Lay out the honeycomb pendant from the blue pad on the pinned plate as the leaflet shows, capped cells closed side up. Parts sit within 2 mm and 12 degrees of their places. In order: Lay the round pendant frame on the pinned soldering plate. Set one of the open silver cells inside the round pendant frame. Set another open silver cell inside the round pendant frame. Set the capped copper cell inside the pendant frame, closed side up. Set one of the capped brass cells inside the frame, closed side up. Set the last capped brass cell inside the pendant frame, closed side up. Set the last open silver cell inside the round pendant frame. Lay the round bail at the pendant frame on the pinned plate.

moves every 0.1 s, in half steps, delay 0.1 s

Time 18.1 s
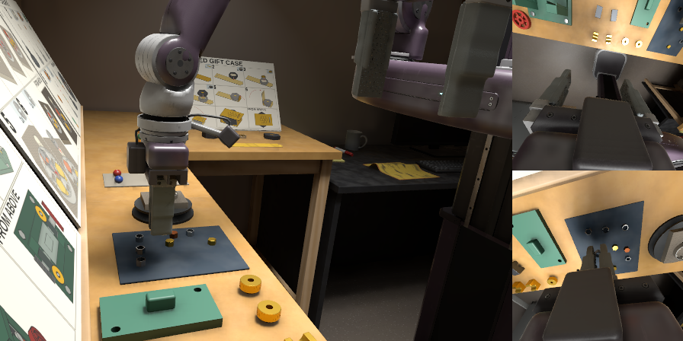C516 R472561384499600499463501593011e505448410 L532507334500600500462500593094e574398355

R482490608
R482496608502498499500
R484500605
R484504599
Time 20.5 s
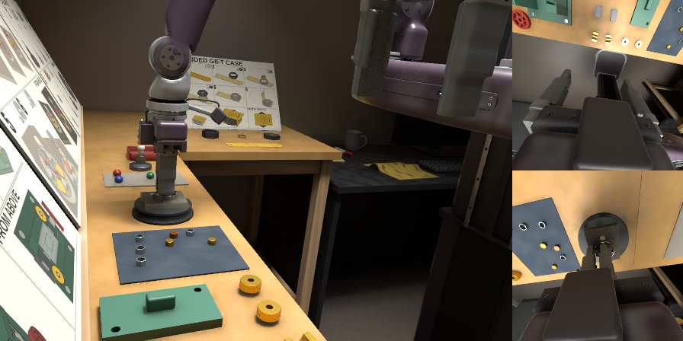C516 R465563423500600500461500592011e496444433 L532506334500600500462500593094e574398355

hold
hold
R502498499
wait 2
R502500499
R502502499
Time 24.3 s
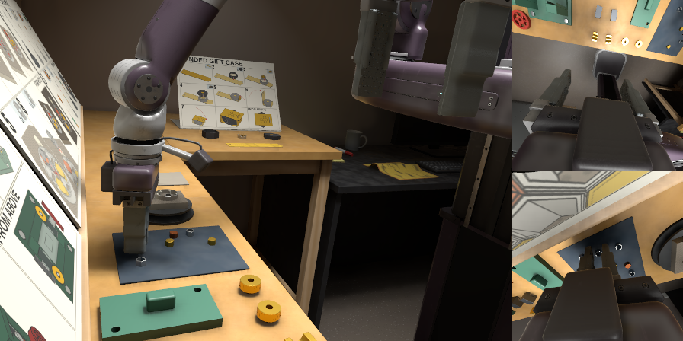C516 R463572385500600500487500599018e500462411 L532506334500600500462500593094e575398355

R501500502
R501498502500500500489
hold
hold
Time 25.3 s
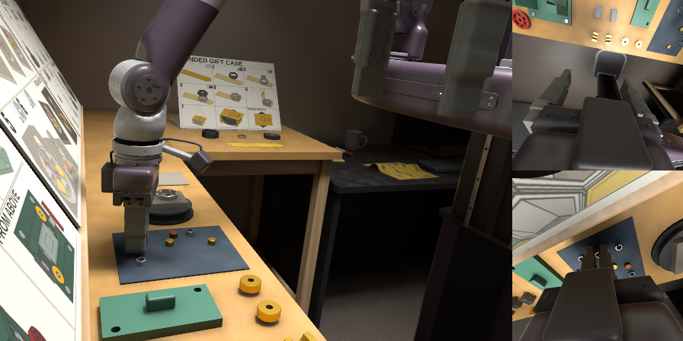C516 R463571385500600499486501599011e500461411 L532507334500600500462500593094e575398355

R505432542500488500500
R506450573501486498500
R507474597501486498500
R507488608502486499500e481462554 Le498502499
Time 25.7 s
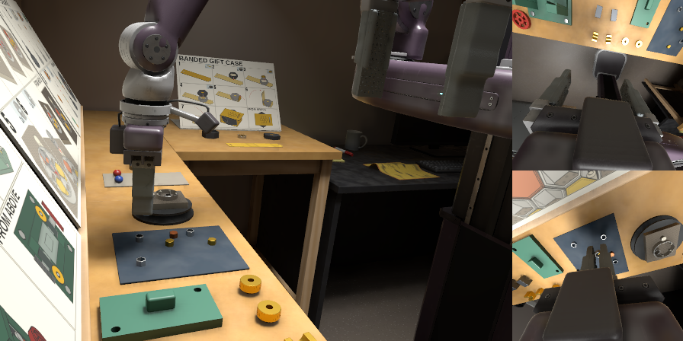C516 R464559394499600499478501598011e501447417 L532507334500600500462500593094e574398355

R508494610502486499500
R509500605502486499500
R509504599502486499500
R506514573502488499500
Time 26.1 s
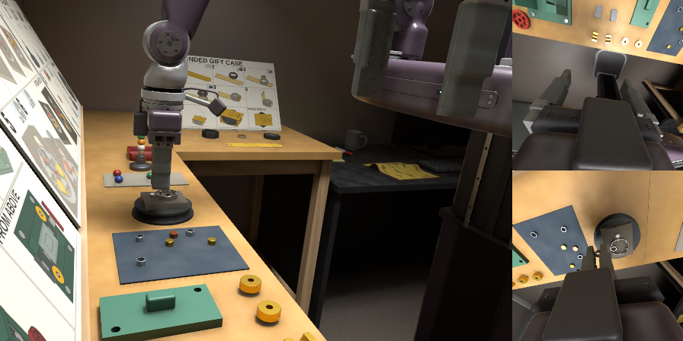C516 R465558417500600499468501595011e497440430 L532507334500600500462500593094e574398355

R505524544500490500500
R503522520
R502510506
hold
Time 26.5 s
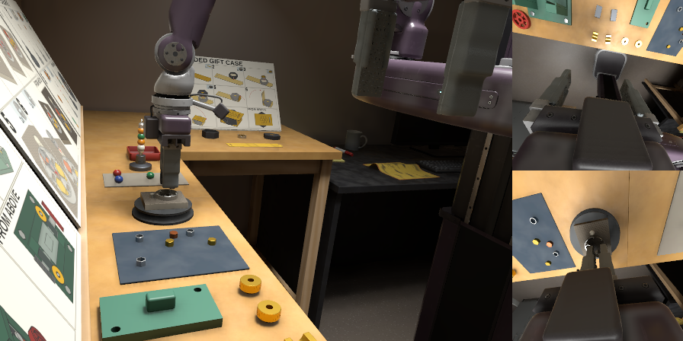C516 R466562428500600499461501592011e495442436 L532506334500600500462500593094e574398355

hold
hold
hold
hold
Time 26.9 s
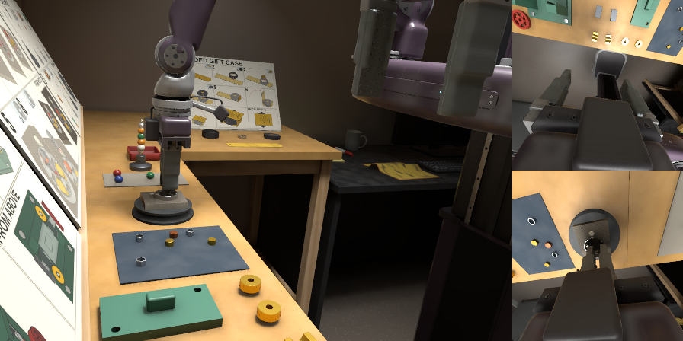C516 R466563428500600499461501592011e495443436 L532506334500600500462500593094e575398355

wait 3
R502502499
R500504500
R501504502
R502504501
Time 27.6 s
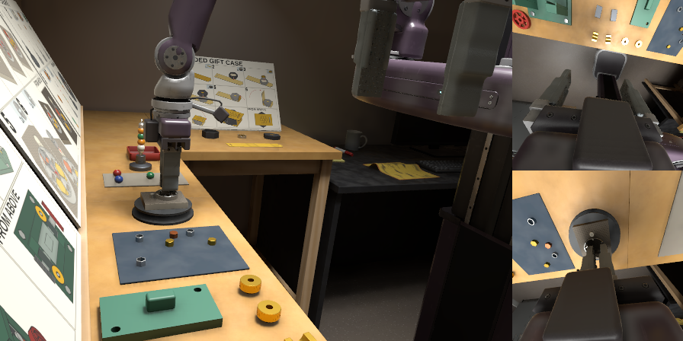C516 R465563428500600499461501592011e494443436 L532506334500600500462500593094e574398355

hold
hold
hold
R502500501
R502502501
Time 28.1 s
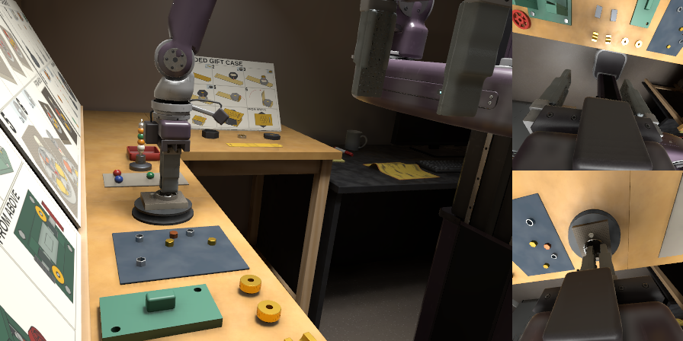C516 R466564428500600499461501592011e494444436 L532506334500600500462500593094e574398355

hold
R502500501500500500510
R502500501500500500507
hold
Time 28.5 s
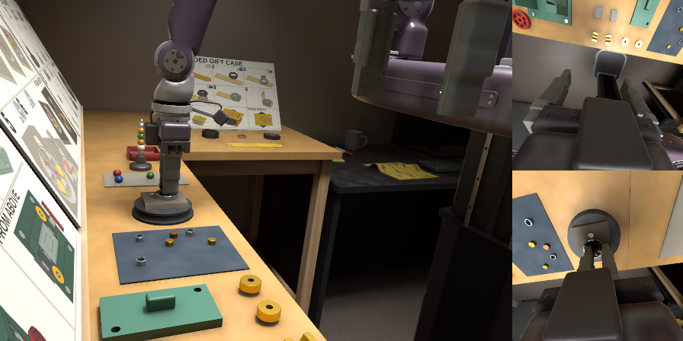C516 R466565428500600499461501592020e494444436 L532506334500600500462500593094e574398355

hold
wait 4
R505486495500504500500
R509478487500508500500
R521482468500514500500
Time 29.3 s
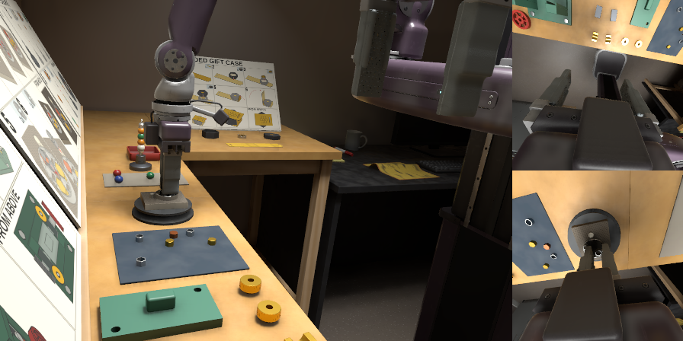C516 R466564428500600499463501593018e494444436 L532506334500600500462500593094e574398355

R533488446500520500500
R542496431500520500500
R543504425500520500500
R542516429500522500500
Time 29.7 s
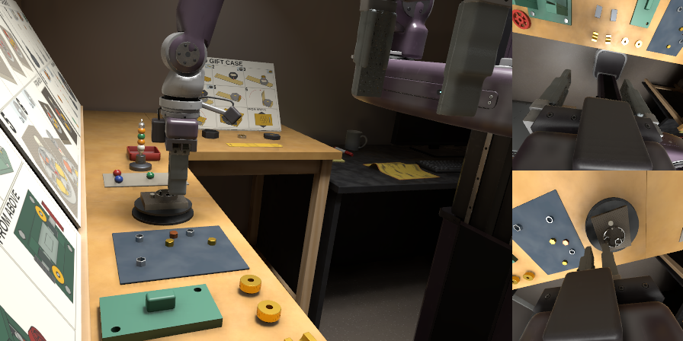C516 R472561417500600500475500597018e498441428 L532506334500600500462500593094e574398355

R536526441500522500500
R522532463500518500500
R511534485498516501500
R503522497
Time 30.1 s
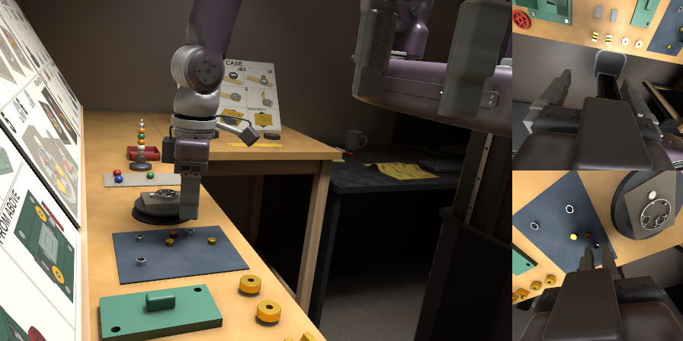C516 R479567404500600501490499600018e502445418 L532506334500600500462500593094e574398355

R502510501
R502504501500500500500
R502500501
hold
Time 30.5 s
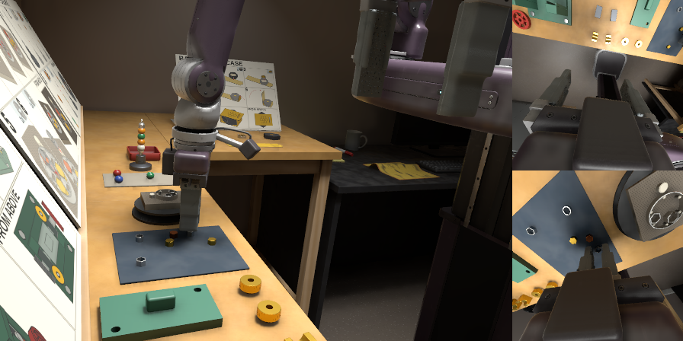C516 R479570404500600500495500600018e501448417 L532506334500600500462500593094e574398355

hold
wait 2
R502504501
R505510503498502501500
R502510501
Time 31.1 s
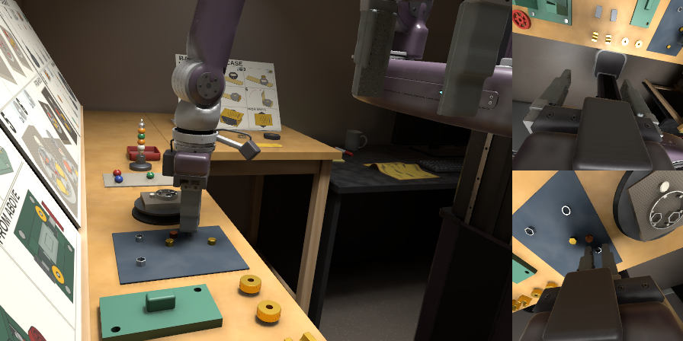C516 R480571404500600500495500600018e501449417 L532506334500600500462500593094e574398355

R501506502
R502502501
hold
R502500501
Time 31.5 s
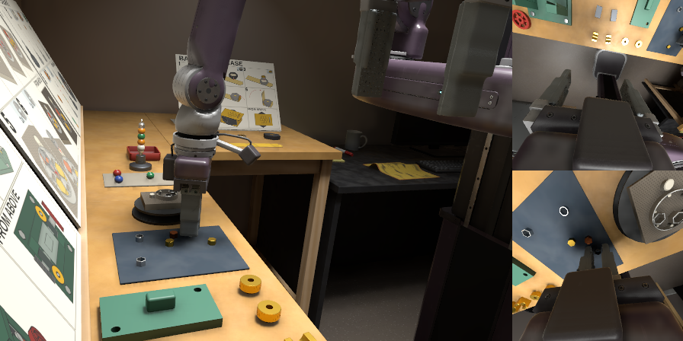C516 R480573404500600499495501600018e501450417 L532506334500600500462500593094e574398355

R501500502500500500489
hold
R502498501
hold
hold
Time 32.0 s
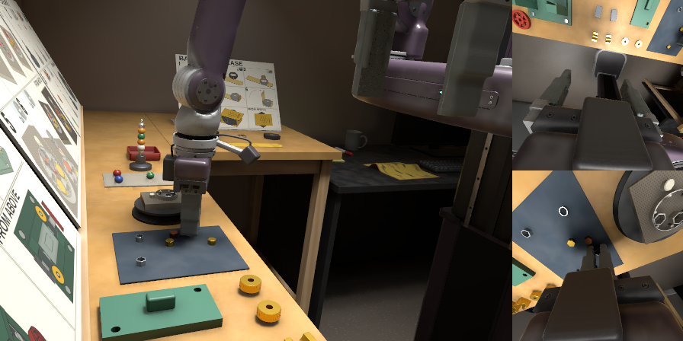C516 R480573404500600499495501600011e501450417 L532506334500600500462500593094e574398355

hold
R502482499500496500500
R501464502500492500500
R491444513500486500500
R478432528502480499500
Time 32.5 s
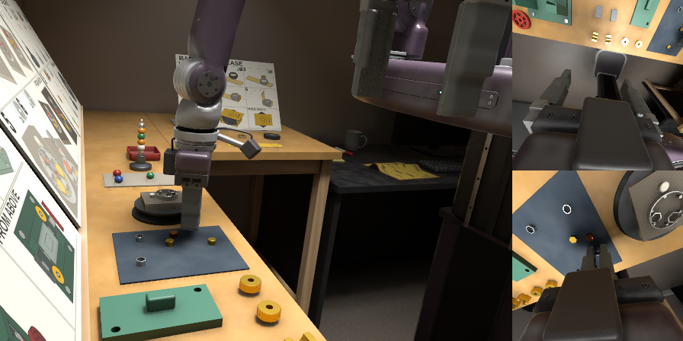C516 R480569404499600499492501600011e502447417 L532506334500600500462500593094e574398355

R462446551502478499500
R446470572500478500500
R440490580500478500500
R443502577502478499500
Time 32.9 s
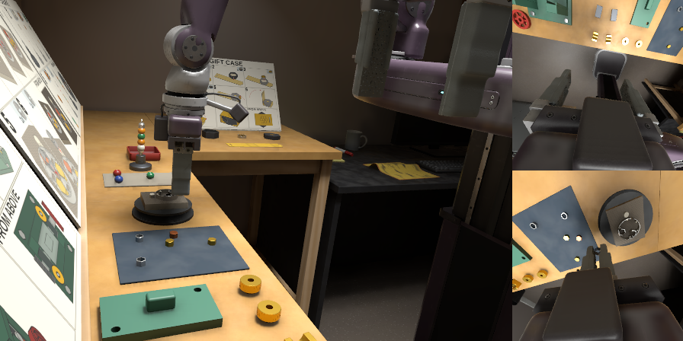C516 R472558414500600499477501597011e500439427 L532506334500600500462500593094e574398355

R461514556502480499500
R477522533501484502500
R491518515
R499510504
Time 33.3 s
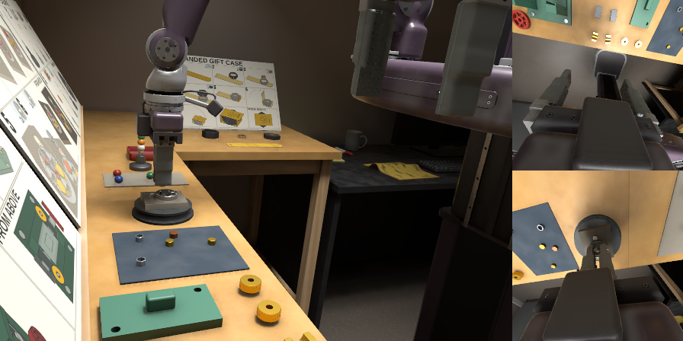C516 R463562427500600499462501592011e494444436 L532506334500600500462500593094e575398355

hold
R502500499
R502498499500498500500
hold
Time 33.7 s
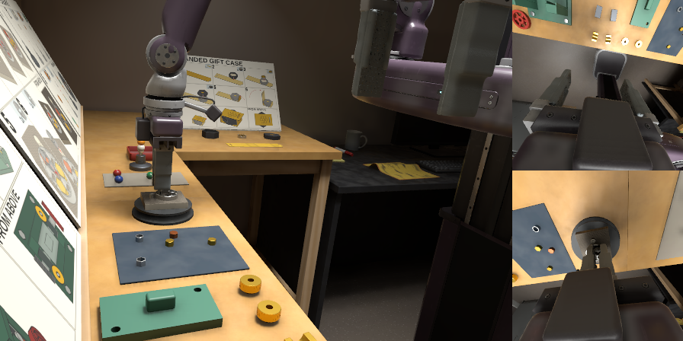C516 R462563427500600500462500592011e494444436 L532506334500600500462500593094e575398355

R502498499500500500500
hold
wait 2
R501502502
R501504502
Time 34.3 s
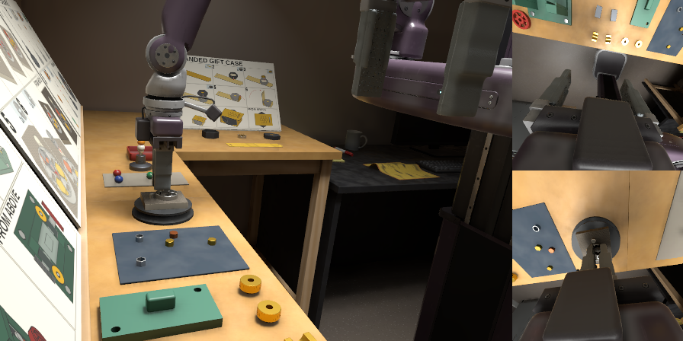C516 R462563427500600500461500592011e494444436 L532506334500600500462500593094e574398355

R501504502
R502504501
hold
hold
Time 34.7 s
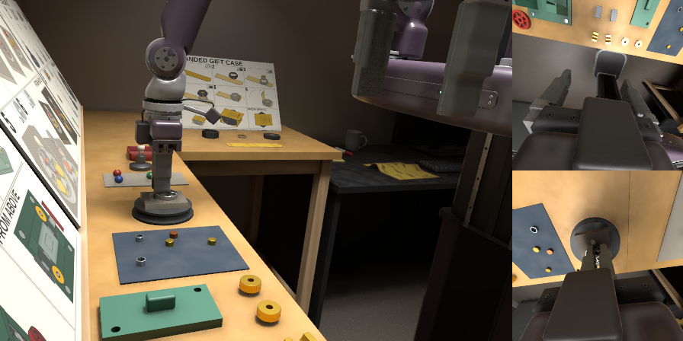C516 R462564427500600500461500592011e494445436 L532506334500600500462500593094e574398355

hold
R500500500
hold
R500500500
R502500499500500500510
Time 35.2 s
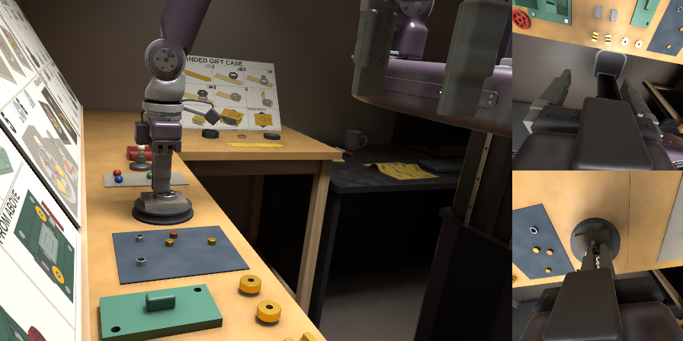C516 R462564427500600500461500592011e493446436 L532506334500600500462500593094e574398355

R502500501500500500507
hold
hold
R502498499
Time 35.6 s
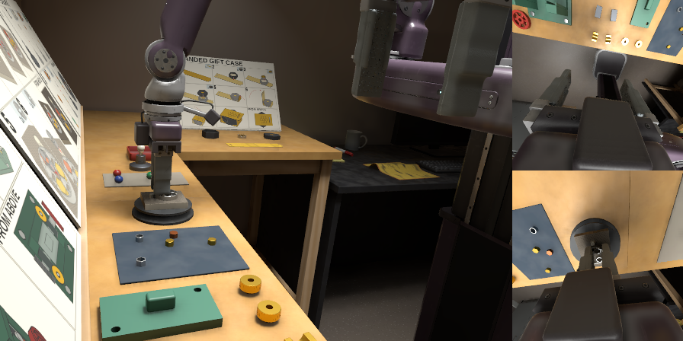C516 R462565427500600500461500592018e493446436 L532506334500600500462500593094e574398355

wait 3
R503488497500506500500
R507478488500514500500
R516480465500524500500
R526488442500532500500
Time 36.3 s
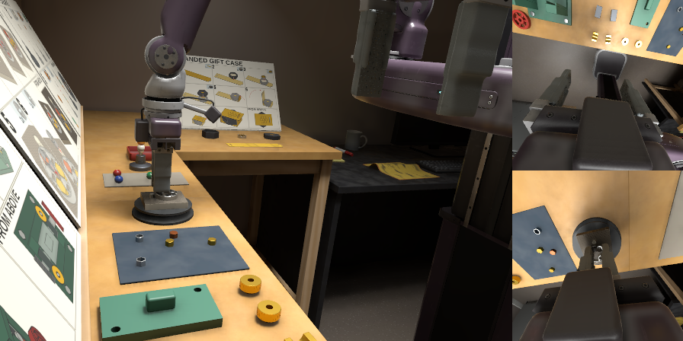C516 R462562426500600500466500594018e494444435 L532506334500600500462500593094e574398355

R530496426500536500500
R533504421500536500500
R532516426500536500500
R527528435498536501500
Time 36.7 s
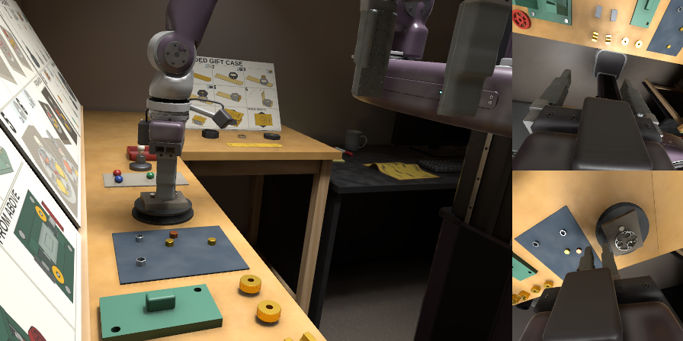C516 R468562410500600500491500600018e499443424 L532506334500600500462500593094e574398355

R517534461498532501500
R509532485498526501500
R503522497498516501500
R502510501
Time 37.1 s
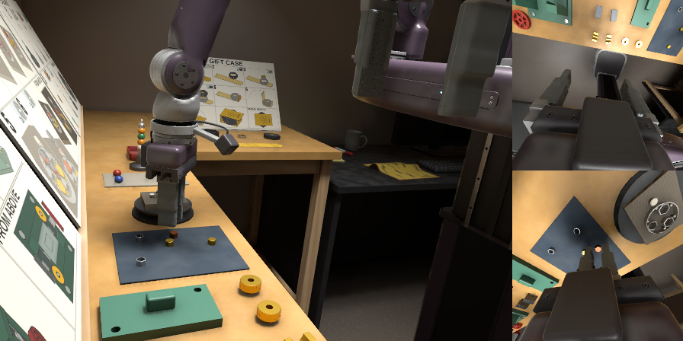C516 R472568401500600500516500599018e500450417 L532507334500600500462500593094e574398355

R501502502
R502500501
hold
hold
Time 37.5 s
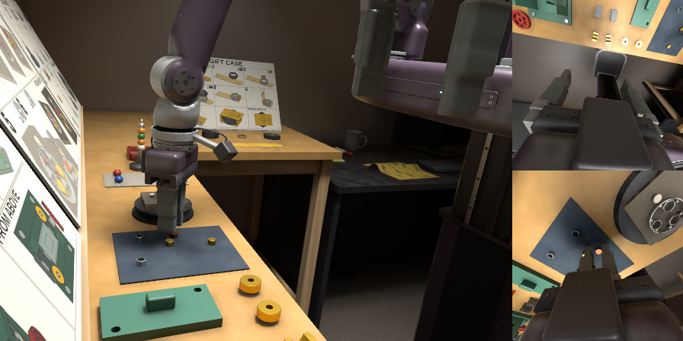C516 R472570401500600500518500598018e500451417 L532506334500600500462500593094e575398355

hold
R502504501
R502510501502498499500
R502510501
R501506502
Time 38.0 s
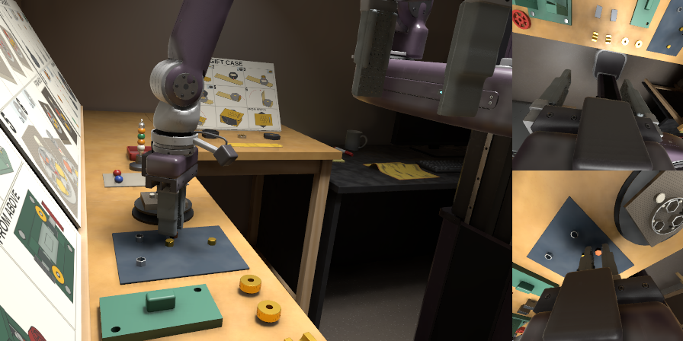C516 R472572401500600501517499598018e499453417 L532506334500600500462500593094e575398355

hold
R502500501
R502500501500500500489
hold
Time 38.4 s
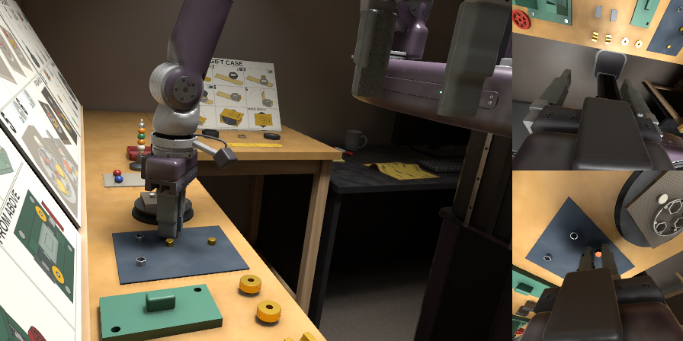C516 R472573401500600501517499598018e499453417 L532506334500600500462500593094e575398355

hold
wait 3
R502484499498494501500
R501468502498486501500
R497448511500476500500
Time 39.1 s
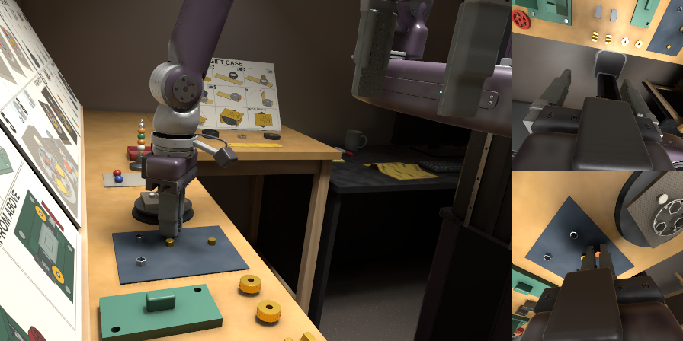C516 R472571401500600500515500599011e500452417 L532507334500600500462500593094e574398355

R492436525500468500500
R480444549500466500500
R469464572502466499500
R463486582502464499500
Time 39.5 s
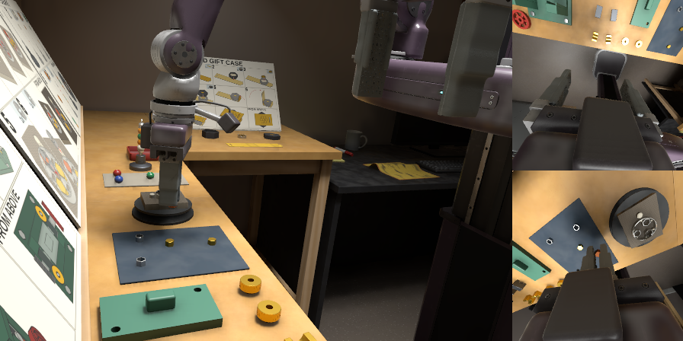C516 R470560406499600499493501600011e500442422 L532506334500600500462500593094e574398355

R464502577500464500500
R475514556500468500500
R487522530502474499500
R497518511502484501500
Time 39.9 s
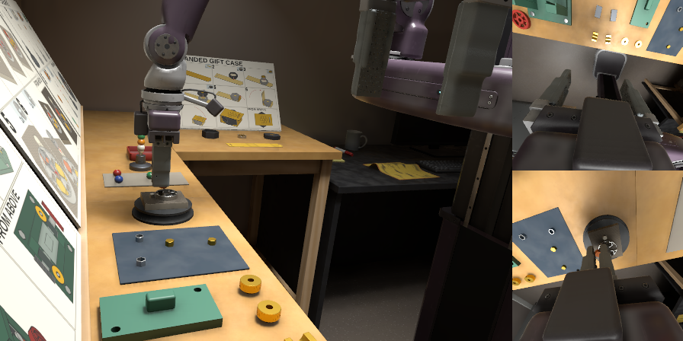C516 R462560423500600499465501594011e495444433 L532506334500600500462500593094e574398355

R501508502
R502502501
hold
hold
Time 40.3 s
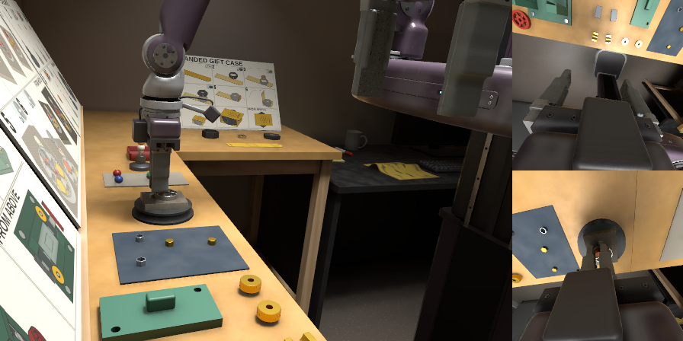C516 R462563423500600500461500592011e495445433 L532506334500600500462500593094e575398355

hold
hold
R502500499
R504502499
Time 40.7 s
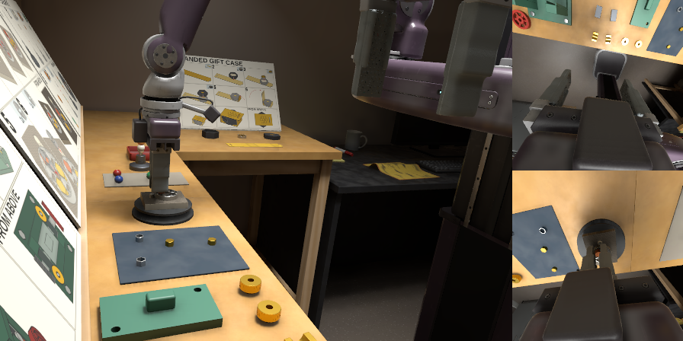C516 R462563423500600500461500592011e495445434 L532506334500600500462500593094e574398355

R502504501
R502502501
R502500501
hold
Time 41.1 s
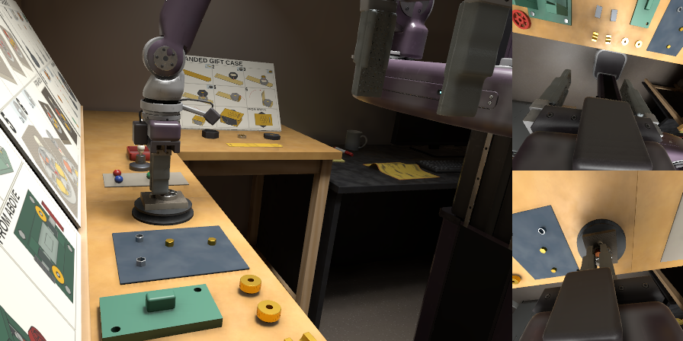C516 R462564423500600500461500592011e494446433 L532506334500600500462500593094e574398355

hold
R502502499
R500504500
hold
R502500501500500500510
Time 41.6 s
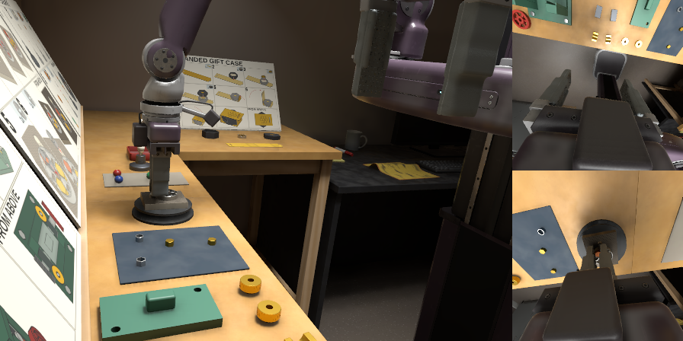C516 R462564423500600500461500592011e494446433 L532506334500600500462500593094e574398355

R502500501500500500507
hold
hold
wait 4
R504486493
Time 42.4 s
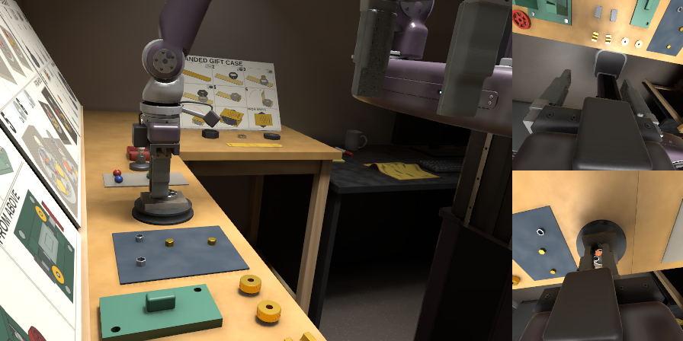C516 R462565423500600500461500592018e494446433 L532506334500600500462500593094e574398355

R508476483500498500500
R516480459500496500500
R526490431500496500500
R531498413500496500500
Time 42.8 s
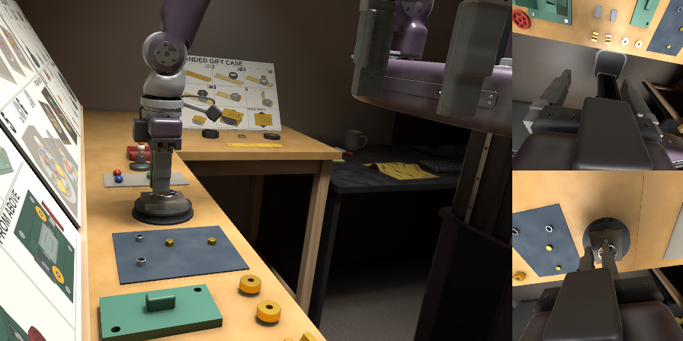C516 R464561417500600500460500591018e497444427 L532506334500600500462500593094e574398355

R532504409498496501500
R531514413498496501500
R528524425498494501500
R519532452
